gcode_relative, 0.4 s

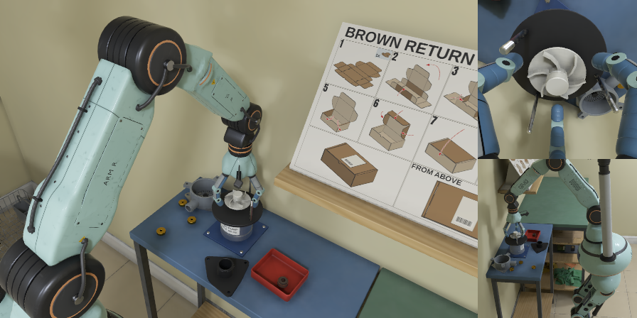R 479 -7 142, 0 0 -100, -7 100 0, 88, tips 0 -52 147, 45 26 147, -45 26 147. Base. Camera -158 -442 834, 66 46 -59, 59 -81 4

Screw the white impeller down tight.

G91 G1 X-5.3 Y-1.6 Z42.0 A0.0 B-0.1 C-2.0 S88.0
